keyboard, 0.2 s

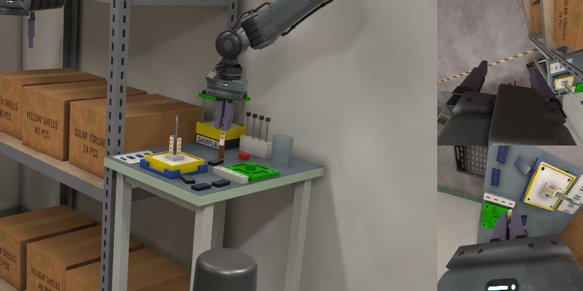R 43 420 1814, -3 100 2, -96 -3 29, 11. L -532 267 1931, 0 100 0, 97 0 24, 94. Base. Camera 1339, 2 25 97, 100 -8 0

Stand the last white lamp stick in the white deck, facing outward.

R> a15 r11 w7 q19 j1 x4
